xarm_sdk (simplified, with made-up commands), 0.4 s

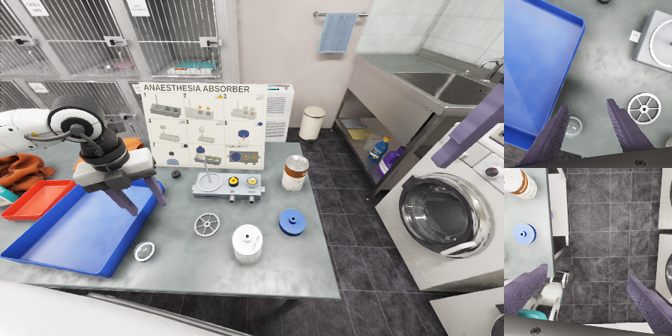R 405 -306 335, 0 0 -100, 0 -100 0, 128. L 334 344 114, 0 0 -100, 59 -81 0, 61. Base. Camera 149 17 512, 69 15 -71, 21 -98 0
right.set_servo_cartesian([404.9, -306.0, 334.7, 179.9, 0.2, 0.0])
right.set_gripper_position(850)
left.set_servo_cartesian([333.7, 344.3, 114.4, -179.9, 0.2, 36.1])
left.set_gripper_position(404)
base.move(0.0, 0.0, 0.0)

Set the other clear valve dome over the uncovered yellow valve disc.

right.set_servo_cartesian([404.7, -306.4, 334.7, 180.0, 0.0, 0.0])
left.set_servo_cartesian([333.6, 344.0, 114.5, -179.7, 0.2, 36.1])
base.move(0.0, 0.0, 8.6)
